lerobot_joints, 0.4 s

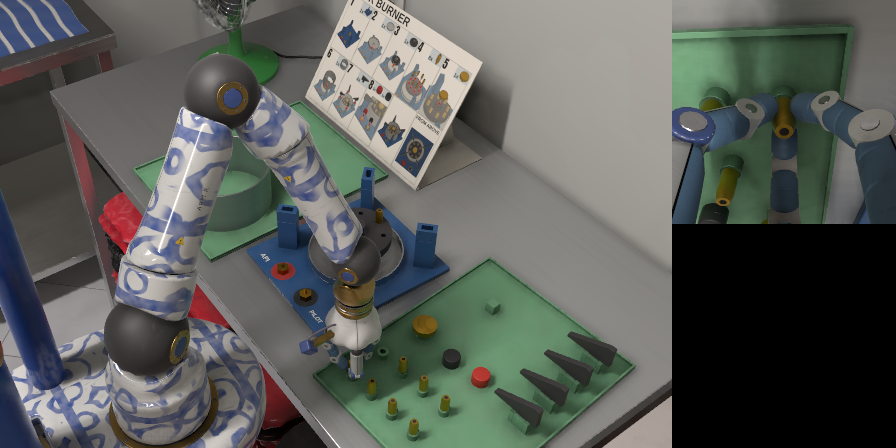R joints -30 32 -44 136 50 29 -118, 371 -46 39, 0 0 -100, 46 89 0, 11, tips 0 -13 147, 11 7 148, -12 7 148. Torso joints 582. Base. Camera -149 -734 1175, 42 59 -69, 82 -58 0
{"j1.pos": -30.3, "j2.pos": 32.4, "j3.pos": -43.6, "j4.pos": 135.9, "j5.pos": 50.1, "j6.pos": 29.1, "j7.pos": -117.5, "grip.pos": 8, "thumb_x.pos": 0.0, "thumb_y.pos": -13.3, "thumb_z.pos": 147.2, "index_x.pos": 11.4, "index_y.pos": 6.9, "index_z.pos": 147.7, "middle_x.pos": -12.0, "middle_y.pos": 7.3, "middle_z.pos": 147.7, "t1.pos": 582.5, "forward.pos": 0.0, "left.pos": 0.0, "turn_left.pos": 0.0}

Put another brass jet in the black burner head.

{"j1.pos": -31.5, "j2.pos": 31.6, "j3.pos": -45.0, "j4.pos": 135.9, "j5.pos": 48.6, "j6.pos": 29.9, "j7.pos": -116.2, "grip.pos": 0, "thumb_x.pos": 0.0, "thumb_y.pos": 3.3, "thumb_z.pos": 137.6, "index_x.pos": -9.2, "index_y.pos": -5.2, "index_z.pos": 133.2, "middle_x.pos": 8.5, "middle_y.pos": -4.7, "middle_z.pos": 133.1, "t1.pos": 582.5, "forward.pos": 0.0, "left.pos": -0.2, "turn_left.pos": 0.0}
